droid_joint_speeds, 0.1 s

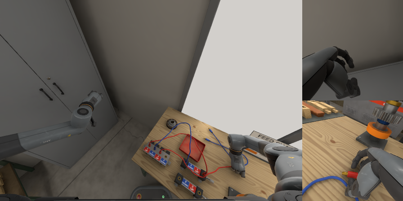R joints 31 56 -88 31 -81 72 6, 282 -587 0, -6 -36 -93, -95 30 -6, 14, tips 18 25 108, 26 68 109, 6 44 75, -13 40 67. L joints 22 85 -58 114 -32 -50 54, 597 380 360, 62 69 -39, -78 59 -19, 14, tips 18 -25 108, 26 -68 109, 6 -44 75, -13 -40 67. Torso joints 854. Base. Camera 131 0 811, 70 0 -71, 0 -100 0

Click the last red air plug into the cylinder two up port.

[0.00, 0.00, 0.00, 0.01, 0.00, 0.00, 0.00, 0.91, 0.001, 0.011, 0.000, -0.010, -0.020, 0.000, 0.000, 0.000, 0.000, 0.000, 0.000, 0.000, 0.00, 0.00, 0.00, 0.00, 0.00, 0.00, 0.00, 0.85, 0.000, 0.000, 0.000, 0.000, 0.000, 0.000, 0.000, 0.000, 0.000, 0.000, 0.000, 0.000, 0.000, 0.000, 0.000, 0.00]
